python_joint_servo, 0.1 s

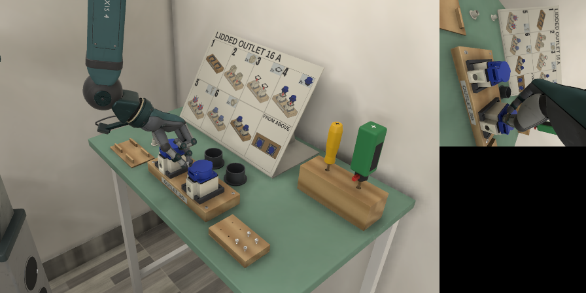R joints 84 63 128 -60 -51, 91 -444 107, -43 -40 -81, 70 -71 -2, 0, tips 15 37 124, 16 56 126, 7 44 72. Torso joints 838. Base. Camera -639 -424 608, 84 -11 -54, -13 -99 1
arm.servo_j([1.463, 1.100, 2.229, -1.044, -0.890])
arm.gripper.move(0.000)
arm.move_thumb(0.015, 0.037, 0.124)
arm.move_index(0.016, 0.056, 0.126)
arm.move_middle(0.007, 0.044, 0.072)
torso.move(0.838)
base.move(0.000, 0.000, 0.000)

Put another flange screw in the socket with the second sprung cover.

arm.servo_j([1.463, 1.107, 2.225, -1.045, -0.889])
arm.gripper.move(0.001)
arm.move_thumb(0.015, 0.038, 0.124)
arm.move_index(0.016, 0.055, 0.125)
